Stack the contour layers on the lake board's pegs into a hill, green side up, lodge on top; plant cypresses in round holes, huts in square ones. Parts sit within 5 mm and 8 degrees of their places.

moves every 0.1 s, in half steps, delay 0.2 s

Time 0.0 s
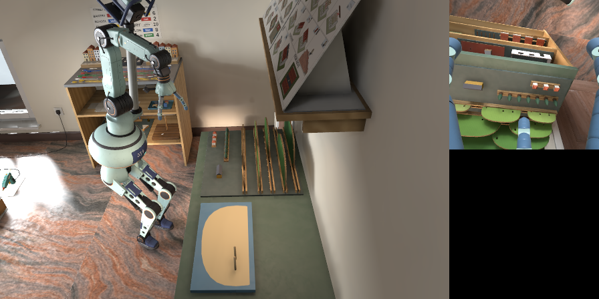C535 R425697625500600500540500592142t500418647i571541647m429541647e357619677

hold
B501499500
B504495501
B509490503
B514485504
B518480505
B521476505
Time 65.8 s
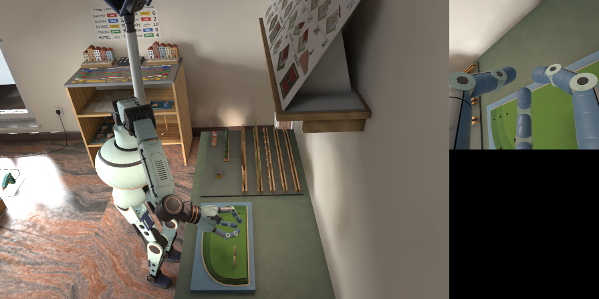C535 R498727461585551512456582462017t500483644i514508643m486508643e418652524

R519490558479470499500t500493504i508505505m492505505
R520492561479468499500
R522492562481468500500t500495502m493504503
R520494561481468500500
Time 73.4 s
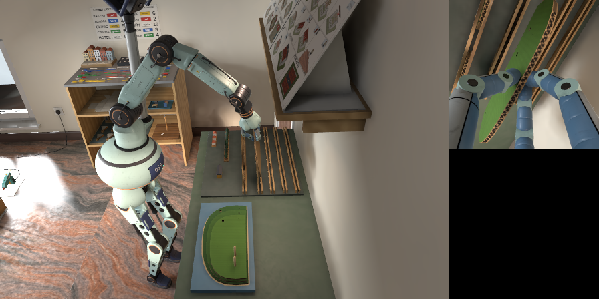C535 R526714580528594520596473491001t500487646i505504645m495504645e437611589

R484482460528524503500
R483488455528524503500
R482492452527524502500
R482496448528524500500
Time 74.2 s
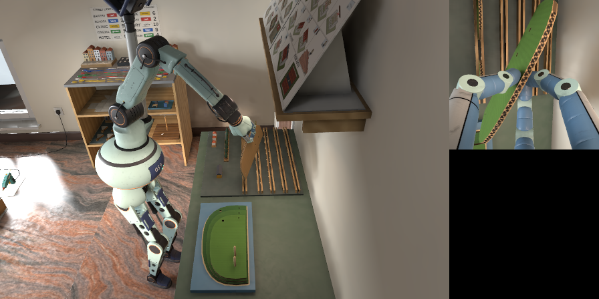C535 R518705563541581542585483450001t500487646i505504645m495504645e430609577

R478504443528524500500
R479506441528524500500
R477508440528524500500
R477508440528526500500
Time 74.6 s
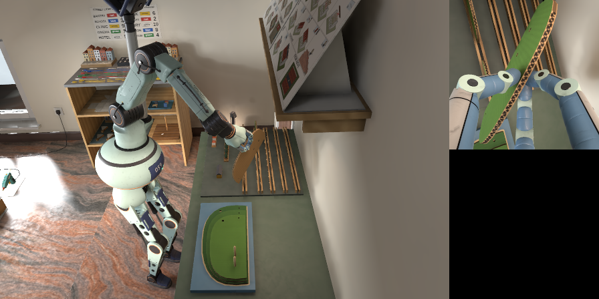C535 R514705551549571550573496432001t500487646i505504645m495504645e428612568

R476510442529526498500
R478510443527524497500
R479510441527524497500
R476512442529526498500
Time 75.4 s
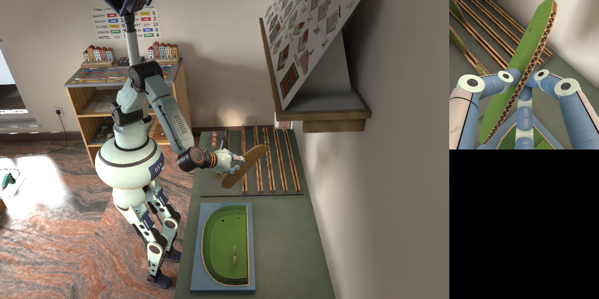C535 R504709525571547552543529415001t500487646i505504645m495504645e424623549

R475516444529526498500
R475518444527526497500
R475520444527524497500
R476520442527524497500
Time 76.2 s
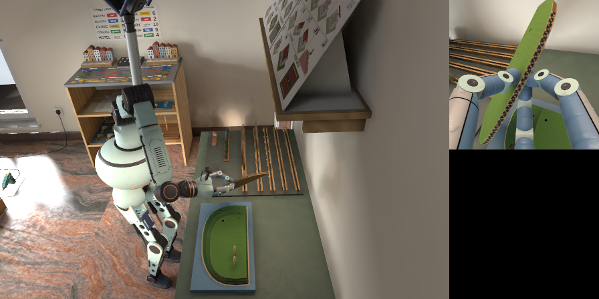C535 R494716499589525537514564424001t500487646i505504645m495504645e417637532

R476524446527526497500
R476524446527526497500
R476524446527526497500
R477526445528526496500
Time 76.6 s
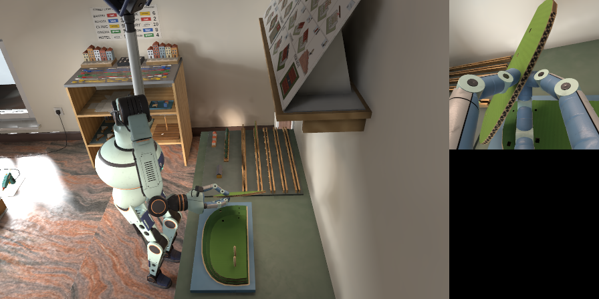C535 R488720486596516523502578438001t500487646i505504645m495504645e413644526

R478526447526526495500
R478528450527526497500
R478528455527526497500
R480530456526526495500
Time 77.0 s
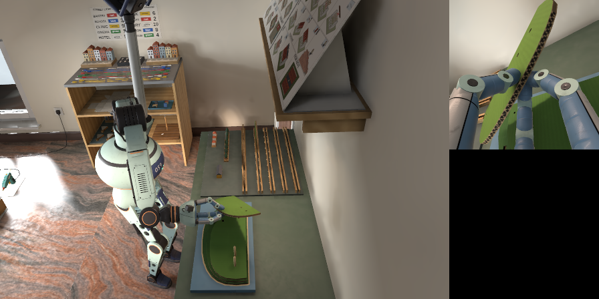C535 R483726474599510507495590456001t500487646i505504645m495504645e410651522

R481532458528526496500
R483532462527526497500
R486532469525524496500
R489530475524522495500
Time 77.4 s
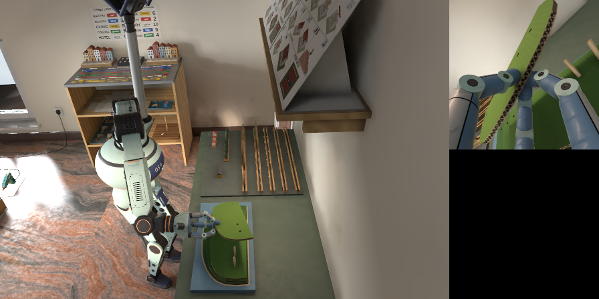C535 R479732463599507490491597477001t500487646i505504645m495504645e408656519

R494524483518518497500
R496516491513512498500
hold
hold
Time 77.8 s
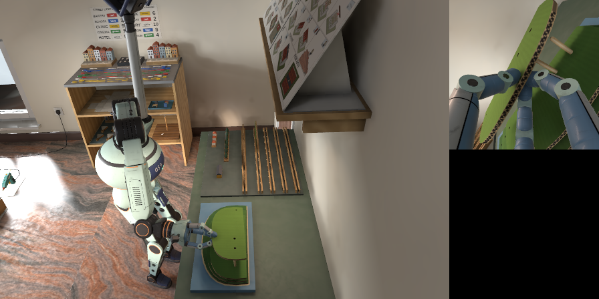C535 R476739457597507476492600496001t500487646i505504645m495504645e408660518

hold
R501506498
R501512498501500498500
R501516498502502497500
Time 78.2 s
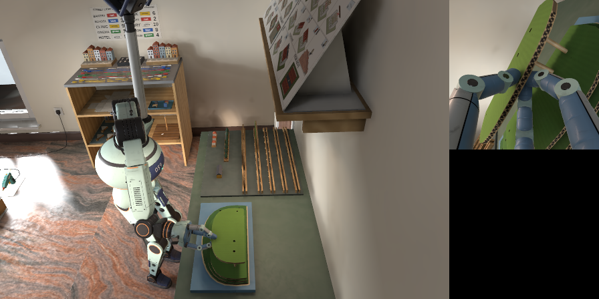C535 R476740457596508474492600499001t500487646i505504645m495504645e409660518

R501518498503502495500
R500514500
R500510500
R500506500
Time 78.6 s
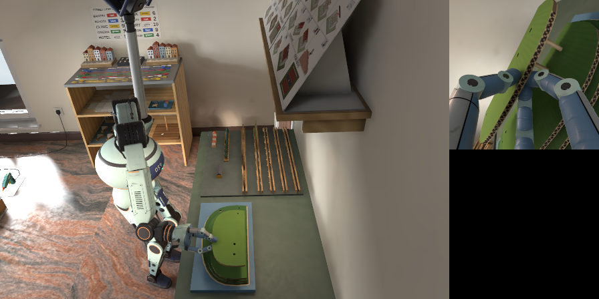C535 R476744457596505473495600501001t500487646i505504645m495504645e409665517

R501504498
R500504500
R499506502
R500506500
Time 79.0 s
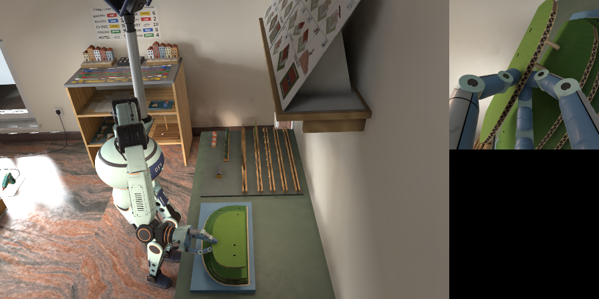C535 R476745456596505473495600501001t500487646i505504645m495504645e409666517

R501504498
R500504500
R499506502
R499506502
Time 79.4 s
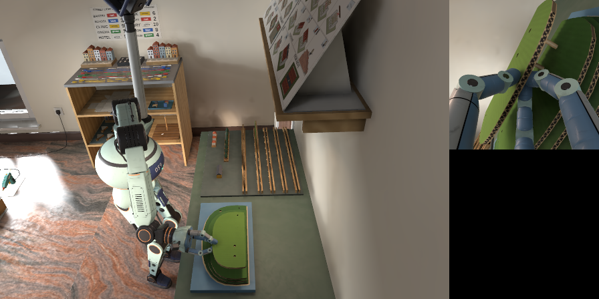C535 R476746456596505473495600500001t500487646i505504645m495504645e409667516

R500506500
R501506498
R501508498
R500508500
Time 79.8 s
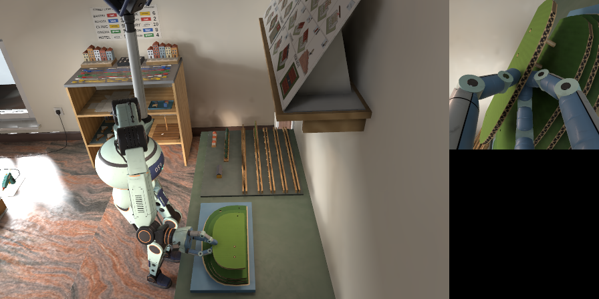C535 R476747456596505473495600500001t500487646i505504645m495504645e409668516

R500508500
R500508500
R500508500
hold
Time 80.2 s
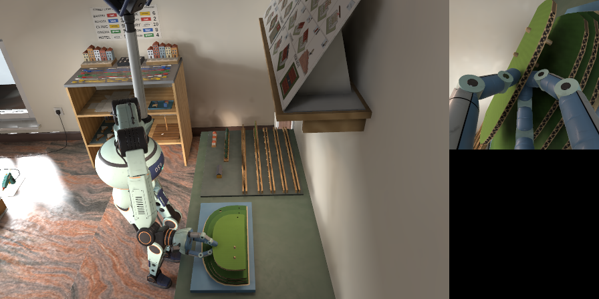C535 R476749456596505473495600501001t500487646i505504645m495504645e409669516

hold
hold
R500500500502500501500
R500500500501498503500t500520489i477486481m523486481
R500498500500498504500t500507497i491495495m508495495
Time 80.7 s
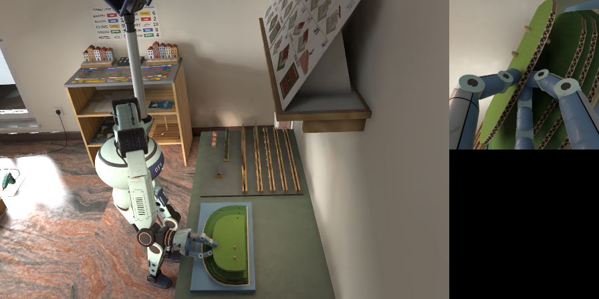C535 R476750456596505473495600501001t500487646i505504645m495504645e409670516

R500498500501498505500t500499500i501500500m499500500
R497498498503498506500t500497500i503501500m498501500
R492496498502496508500t500496499i504502499m496502499
R484496500502494513500t500483499i517509500m484509500
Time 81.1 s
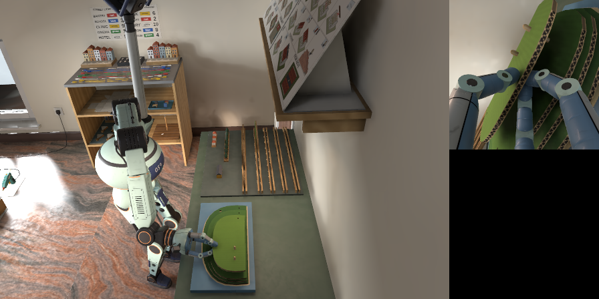C535 R476750457596509474491600501005t500485647i506505646m494505646e409669516

R474494501503492518500t500471499i526515501m470516500
R469486501505490524500t500473500i528516501m471516501
R471478502505490526500t500486500
R479462499504488528500t500496501m491505500
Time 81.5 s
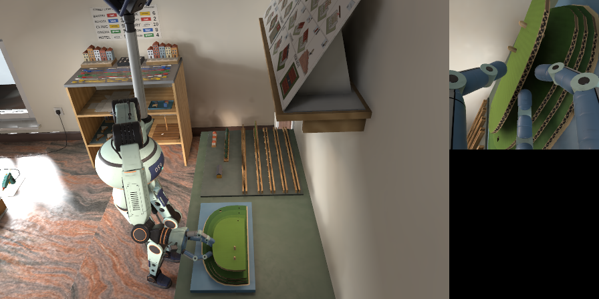C535 R472749457596520479480598503047t500463646i524514647m475515646e406664516

R494452499506486529500
R509454493505488526500m499500500
R523460488504492521500
R535472484502494513500
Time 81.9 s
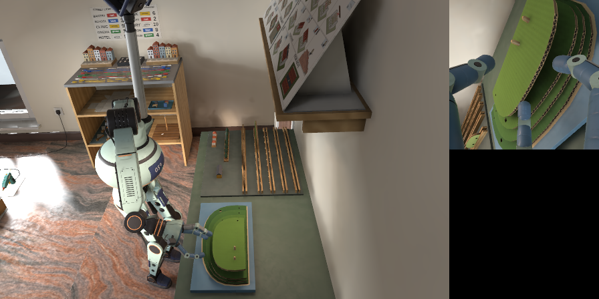C535 R468741457591540489460592504074t500455647i538523647m461523646e403651519

R543482482500496507500
R546490481
R546492481501500503500
R544490480501500503500
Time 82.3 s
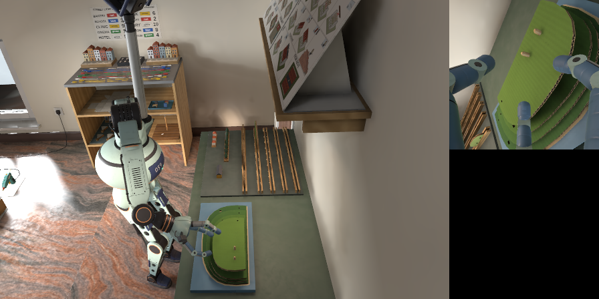C535 R476735453587548493452588503074t500455647i539523646m461522646e407648522

R544490480501500503500
R543494482
R541498485499500502500
R538506490
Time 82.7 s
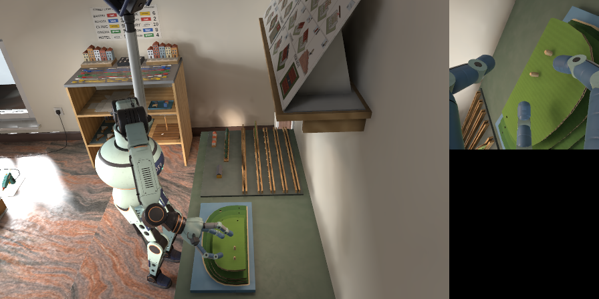C535 R486734449586550494450586504074t500455647i539523646m461522646e412652522

R535512493500500500500
R525522496
R517528499
R510534499
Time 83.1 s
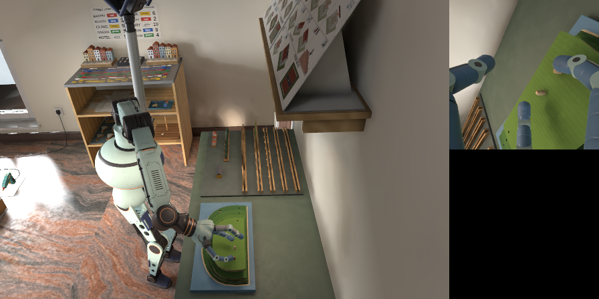C535 R494736447586551494449586504074t500455647i539523646m461522646e416658521

R503536499
R500538500
R500534500
R500526500
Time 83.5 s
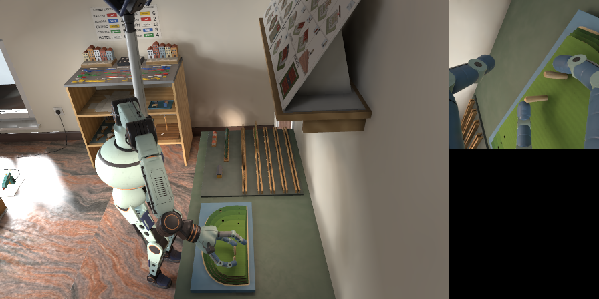C535 R496744446586551494449586504074t500455647i539523646m461522646e417666520

R500514500
R500508500
hold
hold
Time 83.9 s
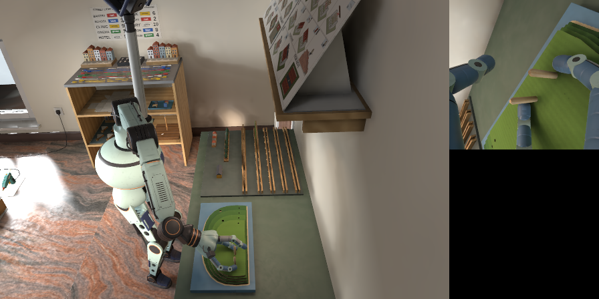C535 R496748446586551494449586504074t500455647i539522646m461522646e418669519

hold
R499490502
R497474501i501502501
R495454501
R491440504498496499500t500506500i495497500m505497500
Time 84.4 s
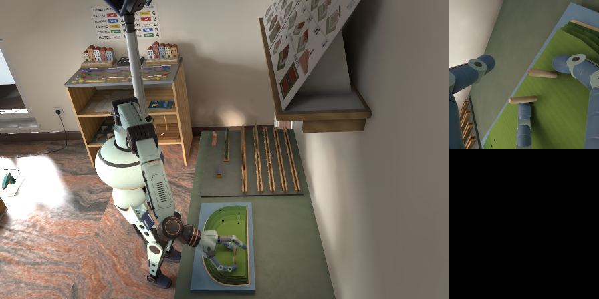C535 R496747446586551494449586504074t500455647i538522646m461522646e418668519

R494436510495490501500t500512500i490494500m510494500
R498442520490484501500t500513499i490494499m510494500
R503452534485476503500t500513500i489494500m510494500
R506464545482472503500t500513500i489494500m510494500
